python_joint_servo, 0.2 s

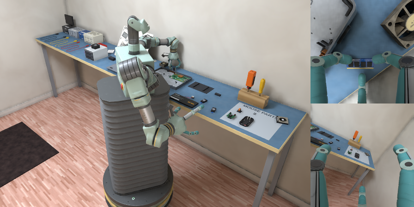R joints 31 136 -108 118 15 96 85, 177 -486 1100, 88 47 -8, 47 -88 -4, 142, tips 0 -82 147, 71 41 147, -71 41 147. L joints 72 64 -80 56 -122 96 64, 489 601 834, 0 0 -100, -20 98 0, 47, tips 0 32 132, 27 -16 132, -27 -16 133. Torso joints 345. Base. Camera -260 -1373 1788, 24 81 -53, 96 -29 -1
right.servo_j([0.548, 2.372, -1.879, 2.061, 0.260, 1.681, 1.477])
right.gripper.move(0.142)
right.move_thumb(0.000, -0.082, 0.147)
right.move_index(0.071, 0.041, 0.147)
right.move_middle(-0.071, 0.041, 0.147)
left.servo_j([1.264, 1.117, -1.400, 0.980, -2.132, 1.684, 1.120])
left.gripper.move(0.047)
left.move_thumb(0.000, 0.032, 0.132)
left.move_index(0.027, -0.016, 0.132)
left.move_middle(-0.027, -0.016, 0.133)
torso.move(0.345)
base.move(0.000, 0.000, 0.000)

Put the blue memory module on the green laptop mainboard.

left.servo_j([1.234, 1.103, -1.392, 0.961, -2.120, 1.652, 1.127])
left.move_middle(-0.028, -0.016, 0.133)
base.move(0.000, 0.000, -0.001)
